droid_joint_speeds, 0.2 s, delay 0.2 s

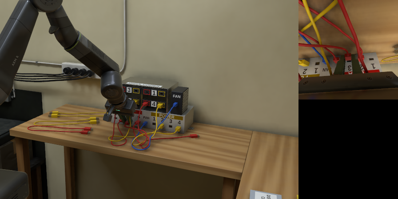R joints 36 43 86 47 23 -66, 557 -340 35, 62 -9 -78, 16 99 0, 16. Torso joints 360. Camera -706 -683 494, 94 19 -27, 20 -98 2

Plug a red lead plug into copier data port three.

[-0.03, 0.04, -0.07, -0.07, 0.00, 0.10, 1.00, 0.000]
